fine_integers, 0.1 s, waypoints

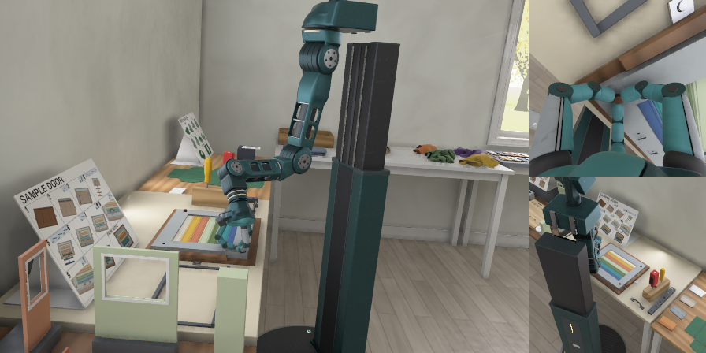R 378 186 825, 0 0 -100, 17 -99 0, 11, tips 0 -14 132, 12 7 132, -12 7 132. Base. Camera 731 1417 1379, -32 -92 -24, -95 31 7
37787,18554,82512,-31275,-2696,7,1132,0,-1380,13172,1203,695,13164,-1228,709,13151,0,0,0

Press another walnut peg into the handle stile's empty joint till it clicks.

37784,18562,82625,-31312,-2671,-46,1337,0,-1443,13284,1287,727,13280,-1244,761,13278,39,0,6
